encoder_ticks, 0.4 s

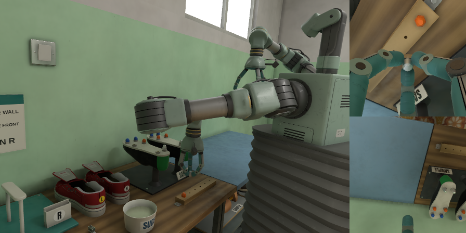R joints 115 22 -75 105 -110 134 131, 379 -59 444, 0 0 -100, 0 100 0, 142, tips 0 -82 147, 71 41 147, -71 41 147. L joints 61 71 -77 137 -140 106 123, 316 311 108, 0 0 -100, 0 100 0, 11, tips 0 14 146, 12 -7 146, -12 -7 146. Torso joints 370. Base. Camera -408 834 483, 84 -51 -17, -50 -86 6
3361,2293,1198,3244,801,3576,3541,142,0,-82,147,71,41,147,-71,41,147,2744,2852,1173,3611,452,3250,3443,11,0,14,146,12,-7,146,-12,-7,146,370,0,0,2048

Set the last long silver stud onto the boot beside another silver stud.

3361,2293,1197,3243,801,3575,3541,142,0,-82,147,71,41,147,-71,41,147,2879,2865,1289,3503,545,3439,3602,0,0,6,142,2,-1,141,-1,-1,140,370,0,0,2048
